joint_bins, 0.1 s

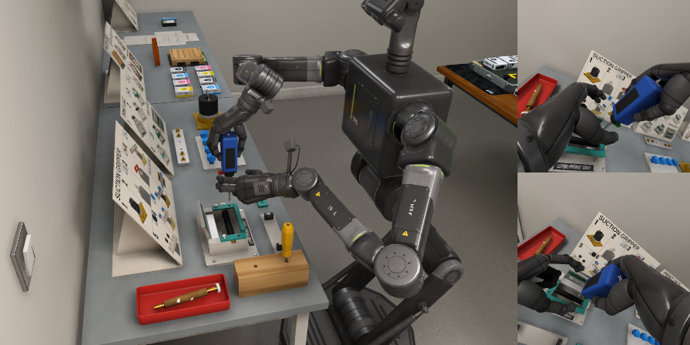R joints 86 23 -73 114 53 -102 83, 448 -27 288, 1 2 -100, 100 -3 1, 36, tips 17 20 124, 25 71 125, 7 71 125, -10 43 56, -22 42 51. L joints 41 47 -62 130 3 -46 133, 438 21 242, 27 -90 -35, -96 -29 0, 73, tips 16 -4 125, 23 -92 125, 6 -93 125, -10 -40 66, -21 -39 59. Torso joints 343. Base. Camera 643 1067 964, -21 -81 -55, -97 24 2

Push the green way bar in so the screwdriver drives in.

127 125 127 122 128 135 120 55 128 128 128 128 128 128 128 128 128 128 128 128 128 128 128 138 143 124 131 143 132 117 203 128 128 128 128 128 128 128 128 128 128 128 128 128 128 128 128 128 128 128
